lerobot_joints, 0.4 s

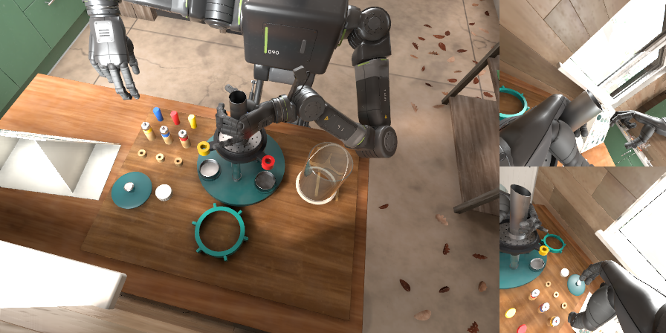R joints 148 75 -98 110 103 -86 21, 434 -332 281, 0 0 -100, 96 30 0, 61, tips 15 9 125, 23 85 126, 6 85 126, -10 40 66, -21 39 59. L joints 65 19 -49 120 39 -43 113, 454 -132 257, -15 -99 -3, -99 15 -1, 48, tips 15 25 115, 19 -34 106, 5 -40 101, -10 -35 100, -29 -116 93. Torso joints 171. Base. Camera 828 25 755, -44 -8 -89, -21 98 1
{"right_j1.pos": 148.3, "right_j2.pos": 74.6, "right_j3.pos": -98.4, "right_j4.pos": 110.1, "right_j5.pos": 102.5, "right_j6.pos": -86.2, "right_j7.pos": 21.3, "right_grip.pos": 64, "right_thumb_x.pos": 15.4, "right_thumb_y.pos": 8.6, "right_thumb_z.pos": 124.6, "right_index_x.pos": 23.2, "right_index_y.pos": 84.9, "right_index_z.pos": 125.6, "right_middle_x.pos": 6.2, "right_middle_y.pos": 84.9, "right_middle_z.pos": 125.7, "right_ring_x.pos": -10.0, "right_ring_y.pos": 39.8, "right_ring_z.pos": 65.8, "right_little_x.pos": -21.2, "right_little_y.pos": 39.1, "right_little_z.pos": 59.4, "left_j1.pos": 65.2, "left_j2.pos": 19.3, "left_j3.pos": -49.5, "left_j4.pos": 120.4, "left_j5.pos": 38.6, "left_j6.pos": -42.9, "left_j7.pos": 112.8, "left_grip.pos": 49, "left_thumb_x.pos": 15.1, "left_thumb_y.pos": 25.4, "left_thumb_z.pos": 115.5, "left_index_x.pos": 19.3, "left_index_y.pos": -34.2, "left_index_z.pos": 105.9, "left_middle_x.pos": 5.5, "left_middle_y.pos": -39.9, "left_middle_z.pos": 101.0, "left_ring_x.pos": -10.0, "left_ring_y.pos": -35.4, "left_ring_z.pos": 100.3, "left_little_x.pos": -28.6, "left_little_y.pos": -116.3, "left_little_z.pos": 93.0, "t1.pos": 170.7, "forward.pos": 0.0, "left.pos": 0.0, "turn_left.pos": 0.0}

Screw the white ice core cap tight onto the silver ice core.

{"right_j1.pos": 145.3, "right_j2.pos": 74.1, "right_j3.pos": -99.5, "right_j4.pos": 110.5, "right_j5.pos": 100.8, "right_j6.pos": -82.5, "right_j7.pos": 21.1, "right_grip.pos": 66, "right_thumb_x.pos": 15.4, "right_thumb_y.pos": 7.7, "right_thumb_z.pos": 124.6, "right_index_x.pos": 23.2, "right_index_y.pos": 85.1, "right_index_z.pos": 125.7, "right_middle_x.pos": 6.1, "right_middle_y.pos": 85.3, "right_middle_z.pos": 125.7, "right_ring_x.pos": -10.1, "right_ring_y.pos": 39.9, "right_ring_z.pos": 65.2, "right_little_x.pos": -21.6, "right_little_y.pos": 39.4, "right_little_z.pos": 59.3, "left_j1.pos": 65.2, "left_j2.pos": 19.2, "left_j3.pos": -49.5, "left_j4.pos": 120.3, "left_j5.pos": 38.6, "left_j6.pos": -42.9, "left_j7.pos": 112.8, "left_grip.pos": 42, "left_thumb_x.pos": 15.1, "left_thumb_y.pos": 26.0, "left_thumb_z.pos": 115.0, "left_index_x.pos": 18.9, "left_index_y.pos": -29.6, "left_index_z.pos": 92.8, "left_middle_x.pos": 5.2, "left_middle_y.pos": -29.3, "left_middle_z.pos": 76.7, "left_ring_x.pos": -7.7, "left_ring_y.pos": -24.2, "left_ring_z.pos": 76.7, "left_little_x.pos": -28.6, "left_little_y.pos": -116.3, "left_little_z.pos": 93.0, "t1.pos": 170.7, "forward.pos": 0.0, "left.pos": 0.0, "turn_left.pos": 0.0}
